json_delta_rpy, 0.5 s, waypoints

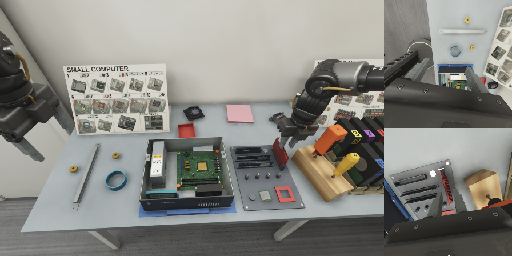R 547 -380 94, 0 0 -100, -1 -100 0, 26. L 430 311 307, 0 0 -100, 97 -23 0, 87. Base. Head -3 47. Camera 130 -4 650, 68 -3 -73, -5 -100 0

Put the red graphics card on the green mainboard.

{"right": {"position": {"x": 1.0, "y": 0.0, "z": -38.9}, "rotation": {"roll": -0.3, "pitch": 0.1, "yaw": 0.1}}, "left": {"position": {"x": -0.2, "y": -0.4, "z": 0.0}, "rotation": {"roll": 0.1, "pitch": -0.1, "yaw": 0.1}}, "head": {"pan": 0.2, "tilt": 0.1}}
